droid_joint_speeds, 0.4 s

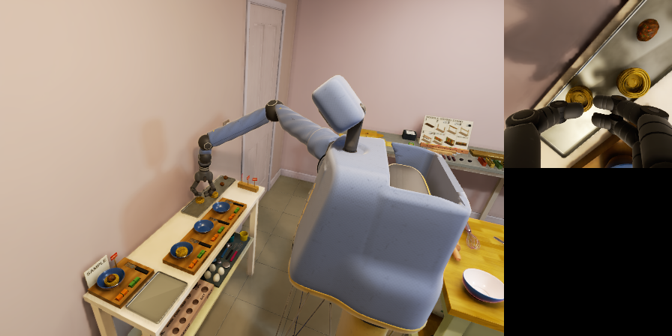R joints 100 47 -124 88 -60 7 -87, 837 -415 47, 6 5 -100, -78 -62 -8, 12, tips 0 -18 159, 15 17 160, -15 16 160. Torso joints 779. Base. Camera 74 839 994, 30 -84 -46, -93 -36 5

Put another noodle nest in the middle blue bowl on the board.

[-0.03, 0.00, 0.00, -0.01, 0.03, -0.02, -0.01, 0.92, 0.000, 0.000, 0.000, 0.000, 0.000, 0.000, 0.000, 0.000, 0.000, 0.000, 0.000, 0.000, 0.000]
